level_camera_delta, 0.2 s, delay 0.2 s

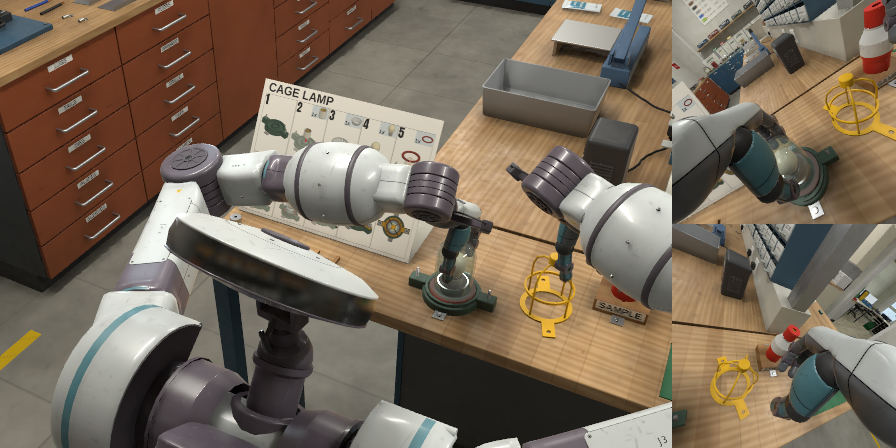R 421 853 1008, 0 100 0, 89 0 45, 46, tips 22 25 153, 34 91 155, 9 91 154. L 223 928 1116, 0 100 1, -46 0 -89, 68, tips 22 -14 153, 34 -102 155, 9 -103 154. Base. Camera 1021, 0 60 80, 100 1 0

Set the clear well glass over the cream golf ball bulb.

R500500500t500499500i500500500 L499506500500500500485t500481498i499509500m500510499 B500500500
